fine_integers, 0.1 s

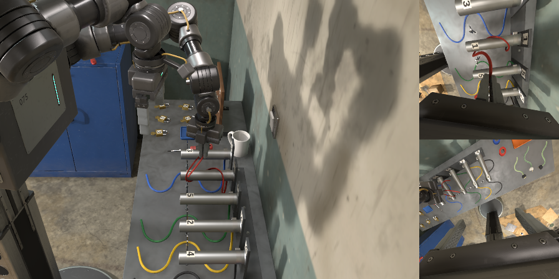R 453 -65 621, 0 0 -100, 0 -100 0, 110. L 534 217 283, 0 0 -100, 99 -15 0, 4. Camera 677 -771 1133, -10 78 -62, 98 17 5
45268,-6480,62136,-31405,10,-11,11000,53448,21687,28255,-23840,-20409,33,407

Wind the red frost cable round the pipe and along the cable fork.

45273,-6488,62130,-31406,21,-8,11000,56087,22681,28916,-25223,-18674,23,2
